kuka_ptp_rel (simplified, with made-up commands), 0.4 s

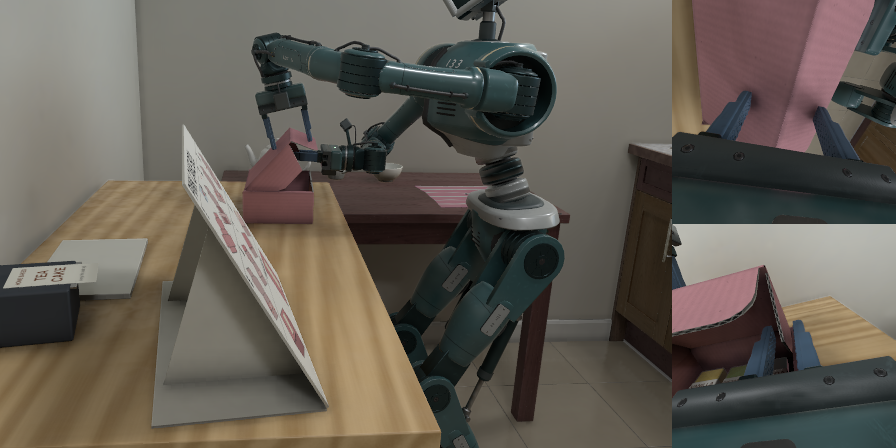R joints 31 41 -76 128 -52 -82 86, 459 -137 116, 100 -6 4, -6 -100 0, 22. L joints 96 5 -86 66 106 -103 -30, 472 -10 173, -24 1 -97, -97 5 24, 74. Torso joints 384. Base. Camera 578 1459 405, -14 -95 -28, -99 14 3

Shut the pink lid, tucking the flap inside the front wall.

R: PTP_REL {A1 -1.65, A2 5.35, A3 -2.43, A4 8.10, A5 1.74, A6 -4.42, A7 -8.23}
L: PTP_REL {A1 -0.11, A2 2.16, A3 -0.74, A4 6.22, A5 -3.16, A6 3.96, A7 3.30}
L: GRIP(73.6)
SET_torso({t1 3.3})
